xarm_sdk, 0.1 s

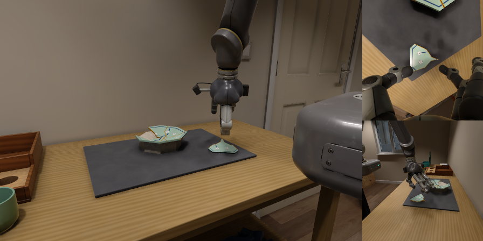R 488 -144 88, 15 -17 -97, 65 -73 23, 62, tips 0 -34 158, 30 119 162, 0 52 175, -30 122 160. Base. Camera 58 429 299, 72 -64 -25, -67 -75 0
arm.set_servo_cartesian([488.0, -143.9, 87.8, 166.7, 0.2, 41.5])
arm.set_gripper_position(348)
arm.move_thumb(0.0, -33.9, 158.0)
arm.move_index(30.3, 118.8, 161.7)
arm.move_middle(0.0, 51.7, 175.1)
arm.move_ring(-30.3, 121.9, 159.6)
base.move(0.0, 0.0, 0.0)

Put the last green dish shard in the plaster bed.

arm.set_gripper_position(383)
arm.move_thumb(0.0, -34.1, 158.2)
arm.move_index(30.3, 118.7, 161.9)
arm.move_middle(0.0, 58.7, 178.0)
arm.move_ring(-30.3, 122.2, 159.2)
base.move(0.2, 0.0, 0.0)
